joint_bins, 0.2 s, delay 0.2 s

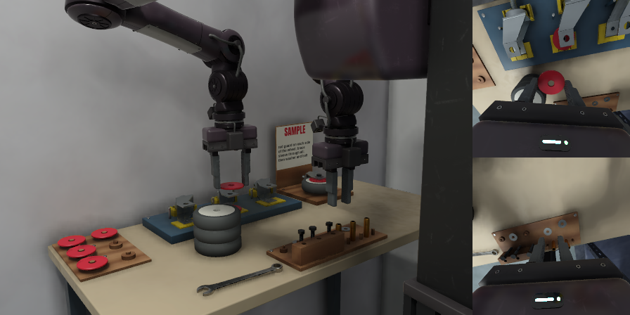R joints 84 21 -119 124 -66 -23 10, 260 -67 927, 1 0 -100, 1 -100 0, 26. L joints 84 34 -106 107 -73 -11 -24, 404 114 958, -1 0 -100, -11 -99 0, 55. Torso joints 861. Base. Camera -447 506 1202, 88 -42 -20, -44 -90 -3

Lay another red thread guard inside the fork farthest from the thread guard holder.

125 127 125 129 130 123 130 59 119 93 132 91 127 130 144 117 128 128 128 128
